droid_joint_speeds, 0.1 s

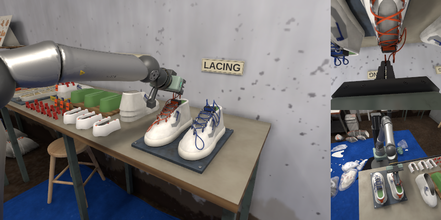R joints -41 16 -48 90 33 22 -25, 705 16 168, 87 1 -50, -1 100 0, 3. Torso joints 245. Base. Camera 69 -349 374, 77 52 -36, 56 -83 0

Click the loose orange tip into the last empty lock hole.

[-0.11, -0.12, -0.06, 0.17, -0.10, -0.08, 0.03, 1.00, 0.000, 0.000, 0.000, 0.00]
